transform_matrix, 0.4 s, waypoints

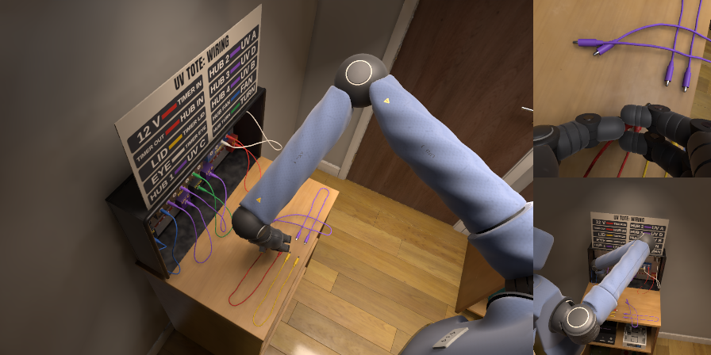R 648 -96 52, 6 -38 -92, -82 -55 17, 0, tips 0 -9 158, 15 8 159, -15 7 160. Base. Camera 311 341 1132, 41 -45 -79, -68 -73 7
matrix: 0.574 -0.817 0.062 0.648 -0.743 -0.551 -0.380 -0.096 0.345 0.172 -0.923 0.052; gripper: 0.000; thumb: 0.000 -0.009 0.158; index: 0.015 0.008 0.159; middle: -0.015 0.007 0.160
base: 0.000 0.000 0.000

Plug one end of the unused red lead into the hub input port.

matrix: 0.712 -0.702 -0.016 0.657 -0.693 -0.699 -0.178 -0.098 0.114 0.138 -0.984 0.109; thumb: 0.000 -0.006 0.157; middle: -0.015 0.005 0.159
